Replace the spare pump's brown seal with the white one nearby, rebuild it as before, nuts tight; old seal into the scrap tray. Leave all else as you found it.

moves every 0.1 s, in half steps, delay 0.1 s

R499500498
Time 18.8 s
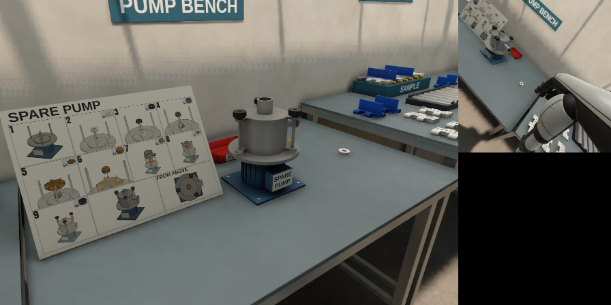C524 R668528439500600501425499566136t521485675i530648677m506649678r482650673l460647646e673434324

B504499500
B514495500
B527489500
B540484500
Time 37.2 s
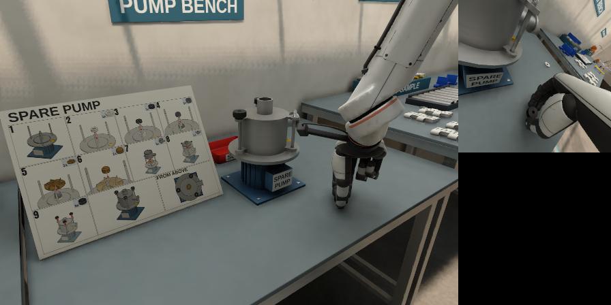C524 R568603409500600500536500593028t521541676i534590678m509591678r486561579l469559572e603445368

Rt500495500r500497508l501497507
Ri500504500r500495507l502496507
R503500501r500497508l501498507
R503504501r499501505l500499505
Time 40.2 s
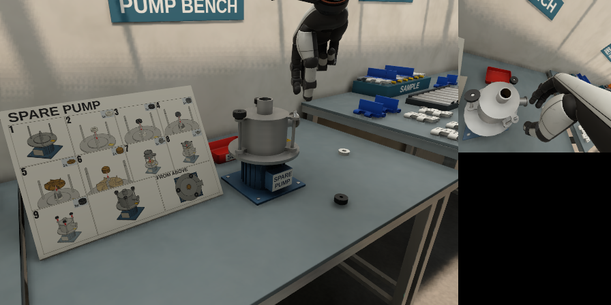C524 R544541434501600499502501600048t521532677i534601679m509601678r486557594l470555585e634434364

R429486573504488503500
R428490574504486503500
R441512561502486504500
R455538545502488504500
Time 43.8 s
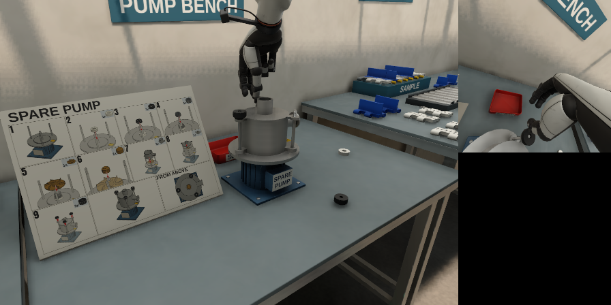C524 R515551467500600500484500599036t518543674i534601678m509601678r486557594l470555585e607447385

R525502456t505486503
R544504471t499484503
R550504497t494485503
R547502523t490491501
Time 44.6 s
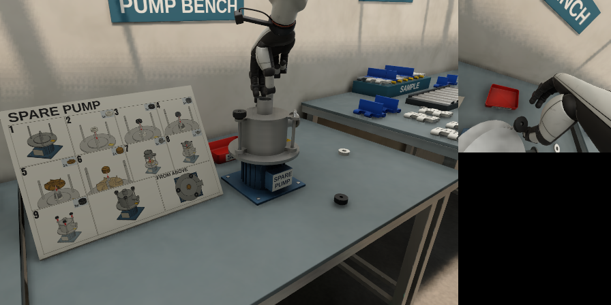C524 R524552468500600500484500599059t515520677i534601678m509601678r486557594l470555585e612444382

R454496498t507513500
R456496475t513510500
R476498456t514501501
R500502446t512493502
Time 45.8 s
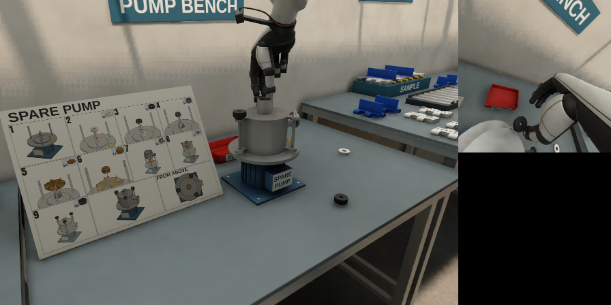C524 R524552468500600500484500599056t516524677i534601678m509601678r486557594l470555585e612444382

R453498496t506508500
R458498474t510503500
R479498454t508496501
R504500451t504493501
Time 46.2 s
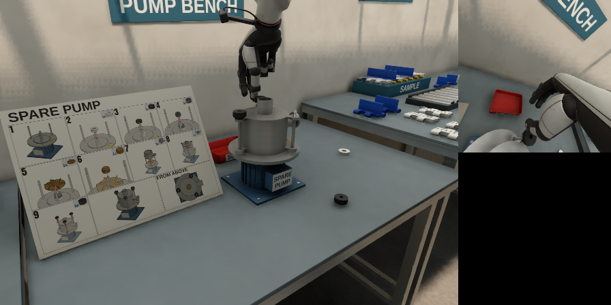C524 R515551467500600500484500599040t523540675i534601678m509601678r486557594l470555585e607447385

R529500459t499491502
R540500473t497493501
R534500474t495497501
R519500470t495500500
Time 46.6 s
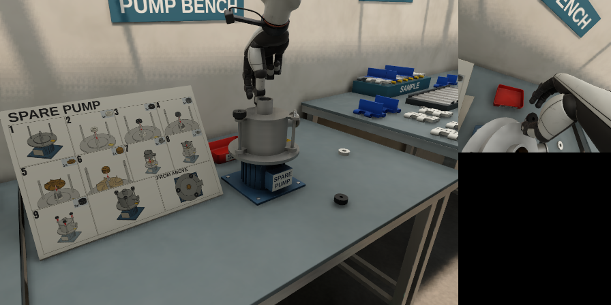C524 R520551459500600500485500599051t525529677i534601678m509601678r486557594l470555585e610444380

R506500477t497502500
hold
Rt499502499
Rt500505499i500498500m500497499
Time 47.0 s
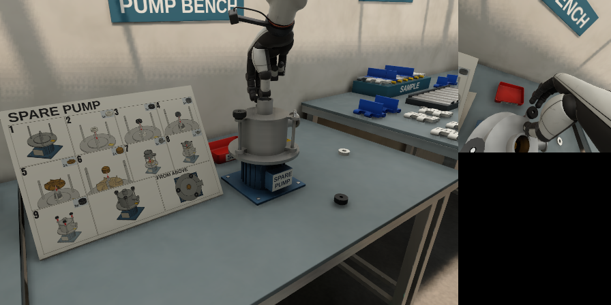C524 R521552456500600500485500599049t521531677i534601678m509601678r486557594l470555585e613443378

Rt500510500i500493501m500491500
Rt500511500i500489500m500488500
Rt500511500i500488500m500488500
Rm500498500
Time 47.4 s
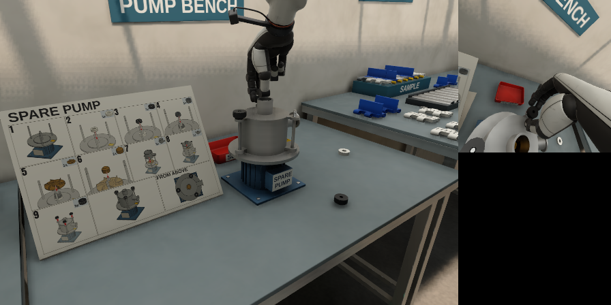C524 R521552456500600500485500599029t521541677i534592678m509591678r486557594l470555585e613443378

Rt500503499i500499500m500499499r500500499l500500499
Rt501509497i499497498m500496497r500500496l500500496
Rl501500496
R502498499500496500500t501509497i499496498r500500496l501501496
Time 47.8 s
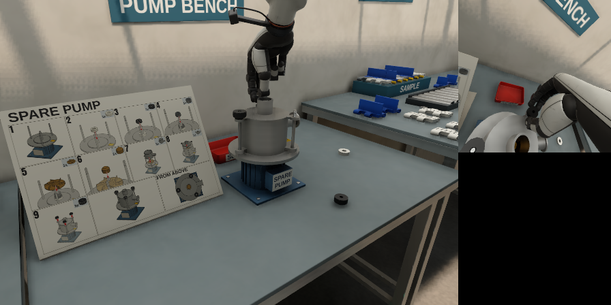C524 R521552456500600500485500599025t521544676i534590678m509590677r486557592l470555582e613443378

R502498499500474500500t501510498i499495499r500500496l501501496
R504498498498452501500m500495499r500500496
R504498498498440501500t501511497i499494499m500494498r500501496l501501497
R503494501499452503500t501513496i499493498m500493498r500501496l500501497
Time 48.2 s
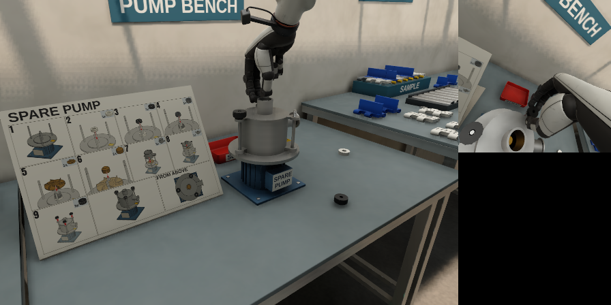C524 R521552456501600500461501592024t522544676i533590678m509590678r486557587l470556578e616441378

R503486501t501515496i499492498m500492497r500501496l500501497
R502484499i499491498m500491497r499501496l500501497
Rt501515496l500501497
R502496499500500500500r499502498
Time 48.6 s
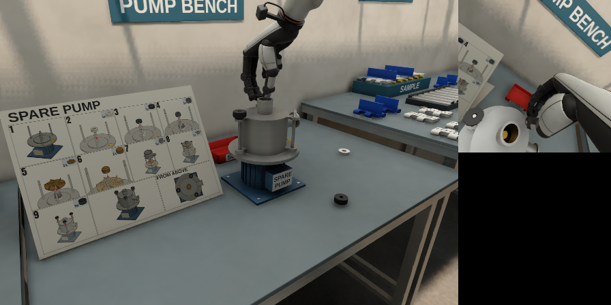C524 R521550456500600500448500585023t521544676i534589678m509589677r486558582l470558574e619440378

hold
hold
R502486499m499492497r500502499l500501499
R504474498
R506452499501504502500
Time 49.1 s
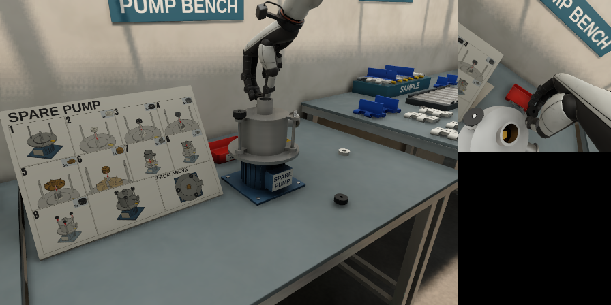C524 R521549456500600500447500585023t521544676i534589678m509589678r486560580l469559572e620440377

R516444496500506500500
R550456488500510500500
R587484481500514500500
R607504478500514500500
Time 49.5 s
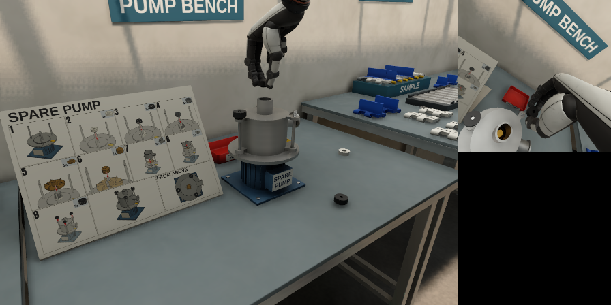C524 R526539455500600500451500587023t521544676i534589678m508589678r486561580l469560572e626437373

R610516478499512498500
R607524478499510498500
R609528477499512498500
R605538477499512498500
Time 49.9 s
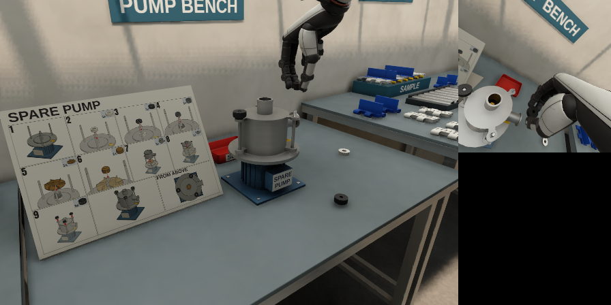C524 R548542450499600501460499591023t521544676i534589678m508589678r486561580l469560572e640434364

R593552480498514496500
R577572484498516496500
R559586488499514498500
R538596492501514497500
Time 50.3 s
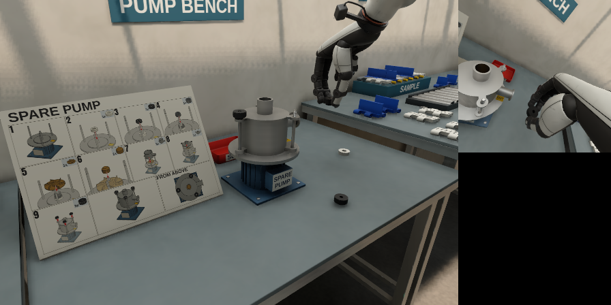C524 R568553446499600500469500595023t521544676i534589678m508589678r486561580l469560572e648433358

R520598495501514497500
R505598497502512499500
R502600499500512500500
R500598500500512500500
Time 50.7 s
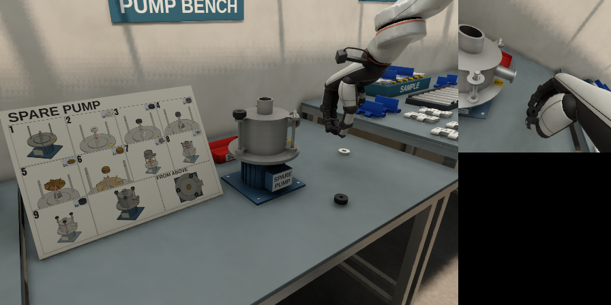C524 R573574445500600500479500598023t521544676i534589678m508589678r486561580l469560572e638434367

R500600500502512499500
R499588498503510501500
R499572498
R500548500
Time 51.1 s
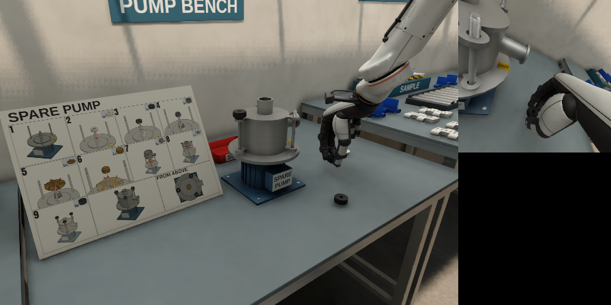C524 R573595445500600499487501599023t521544676i534589678m508589678r486561580l469560572e621440381

R500532500m500493497
R500516500t500507498i499496499m500497499
Rt500499500i500501500m500500501
Rm500501500
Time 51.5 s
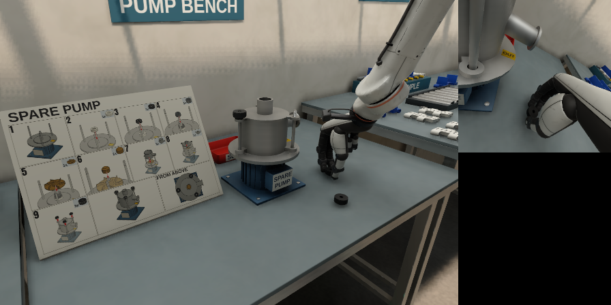C524 R573604445500600500488500599023t521544676i534589678m508589678r486561580l469560572e614445386

Rt500499500i500502500m500502500
Rt500498500i500502500m500502499
Rt500497500i500503500m500503500
Rt500493500i500507500m500507500r500498505l500499502
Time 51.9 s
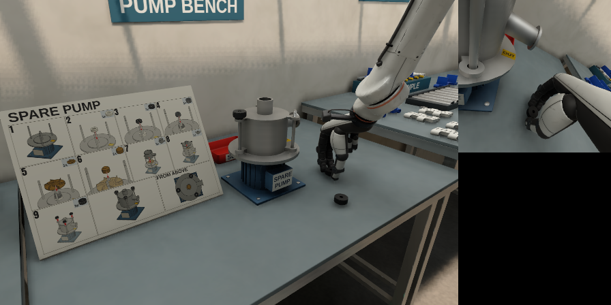C524 R573604445500600500488500599028t521542676i534591678m508591678r486561580l469560572e614445386

Rt500495500i500506500m500506500l501497508
Ri500504500r500496506l501498505
Rr500498507l501498508
Rr500499506l501499506
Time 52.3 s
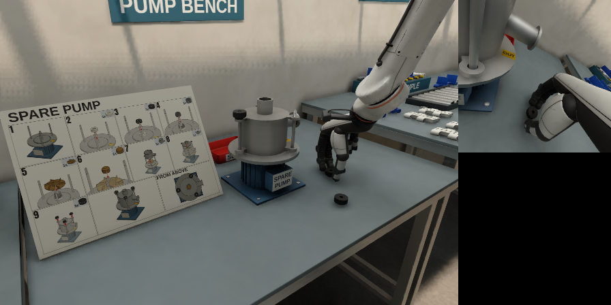C524 R573603445500600500488500599040t521536676i534598678m508598678r486558585l469557578e614445386

Rr500500506
hold
Rt500499500r500500503l500500501
hold
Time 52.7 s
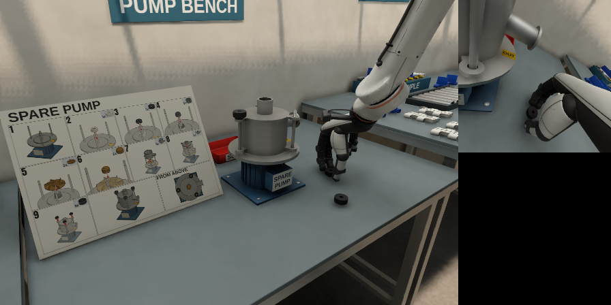C524 R573603445500600500488500599041t521536676i534598678m508598678r486557593l470556584e614445386

R502492499
R502482499t500499500i500501500m501501500
R502460499t500497500i500503500m501503500l501500501
R502438499m500503500
R502416499500498500500
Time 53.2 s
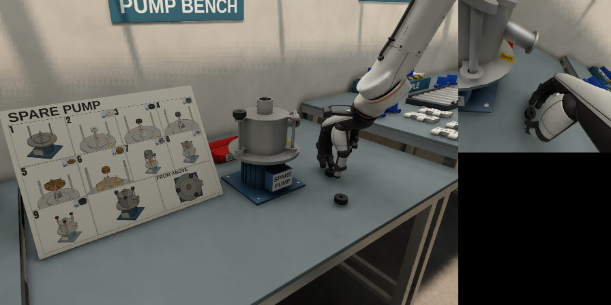C524 R573599445500600500488500599043t521534676i534599678m509599678r486557594l470556584e617442384

R502400499499494498500
R503394501499494498500
R503392501497494499500
R500392500497494499500
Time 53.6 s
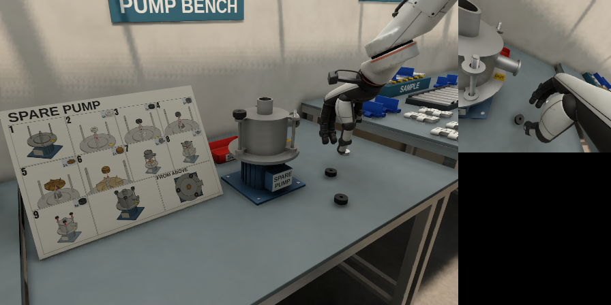C524 R573579445500600501485499599047t521532676i534601678m509601678r486557594l470556585e633435370

R496394497497494499500
R484398495499492498500
R466400490500492500500
R444414486498492501500
